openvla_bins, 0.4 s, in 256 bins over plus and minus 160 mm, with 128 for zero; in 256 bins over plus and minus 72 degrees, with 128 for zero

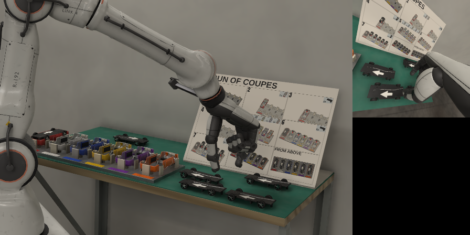R 136 118 1487, -4 98 22, 82 -9 57, 35, tips 21 27 177, 21 106 178, 9 62 106, -14 57 94, -30 55 85. Base. Camera 497, 5 -98 -21

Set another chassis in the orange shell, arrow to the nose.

153 140 100 129 103 123 66 128 128 128 128 128 128 128 128 128 128 128 128 128 128 128 128 128 128
